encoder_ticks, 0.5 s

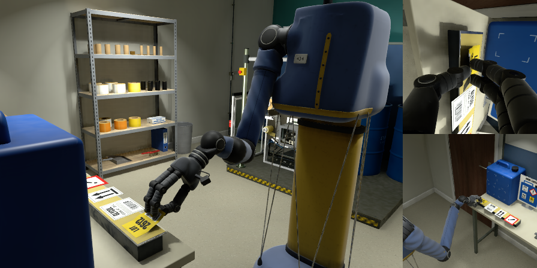R joints 23 0 -30 93 38 -60 -6, 968 -25 80, 82 -4 -58, 58 -3 82, 0, tips 0 -9 176, 15 9 178, -15 9 178. Torso joints 816. Base. Camera 1397 573 482, -69 -68 -25, -71 71 1
2309,2045,1708,3105,2475,1363,1979,0,0,-9,176,15,9,178,-15,9,178,816,0,0,2048

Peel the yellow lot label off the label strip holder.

2270,2094,1676,3156,2462,1588,2031,0,0,-5,174,15,6,177,-15,6,177,816,0,0,2048
